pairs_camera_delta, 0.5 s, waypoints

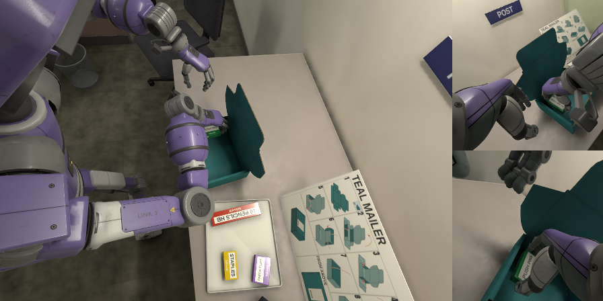R -61 -86 840, -9 42 91, 94 -26 22, 62, tips 15 9 124, 21 86 126, 4 86 125, -13 85 122. L -102 -229 761, -11 56 82, -99 -13 -5, 40, tips 16 -19 124, 21 -74 125, 4 -74 125, -13 -75 122. Base. Camera 810, 9 -41 -91

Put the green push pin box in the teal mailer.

R: position x=-5 y=+24 z=+51 rotation rx=+0.2 ry=+0.1 rz=+0.0 grip=-15 thumb thumb_x=+0 thumb_y=+17 thumb_z=-1 index index_x=+0 index_y=-9 index_z=+0 middle middle_x=+0 middle_y=-6 middle_z=-1 ring ring_x=+0 ring_y=-3 ring_z=+0 | L: position x=+0 y=+0 z=+0 grip=-1 thumb thumb_x=+0 thumb_y=+0 thumb_z=+0 index index_x=+0 index_y=-1 index_z=+0 middle middle_x=+0 middle_y=-1 middle_z=+0 ring ring_x=+0 ring_y=+0 ring_z=+0 | base forward=+0 left=+0 turn_left=+0.0
